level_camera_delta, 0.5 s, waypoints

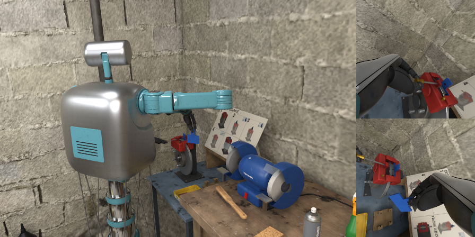R 52 546 1585, 23 97 -8, 31 1 95, 0, tips 16 39 124, 21 54 125, 4 53 125. L -115 641 1662, 86 31 40, 45 -9 -89, 1, tips 16 -35 124, 16 -57 125, 7 -45 63. Base. Camera 909, -2 29 96, 100 5 0

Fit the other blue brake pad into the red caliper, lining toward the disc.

R461493557500565499500t500515495i499492497m501493496 L500500500500500500499t502485495i503515494m500500500
